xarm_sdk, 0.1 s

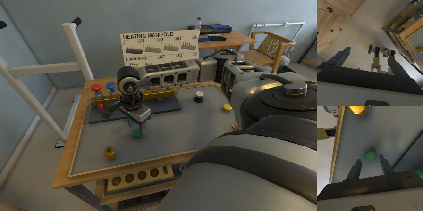R 371 -232 860, 0 0 -100, 100 5 0, 52. L 364 275 1073, 0 0 -100, 0 -100 0, 110. Base. Head -47 43. Camera 97 -60 1271, 50 -53 -69, -73 -69 0
right.set_servo_cartesian([370.5, -231.7, 859.7, -179.8, -0.2, 92.7])
right.set_gripper_position(398)
left.set_servo_cartesian([364.2, 275.2, 1073.0, 180.0, 0.0, 0.0])
left.set_gripper_position(850)
base.move(0.0, 0.0, 0.0)
head.move(-46.7, 43.3)

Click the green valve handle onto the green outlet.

right.set_servo_cartesian([370.5, -231.7, 853.7, -179.8, -0.2, 92.7])
